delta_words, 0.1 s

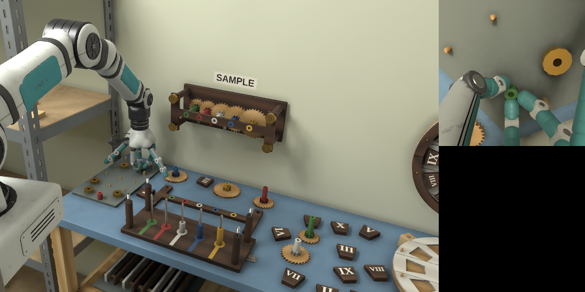R -233 663 1201, 0 100 0, 31 0 95, 15, tips 0 -17 147, 112 -37 130, 9 12 146, -9 12 147, -112 -36 129. Base. Camera 688, 3 43 90, 100 -6 0

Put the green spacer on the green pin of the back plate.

R down 2 tipaway 0 close 15t500506500i500500500m497496500r503496500l500500500 B500500500
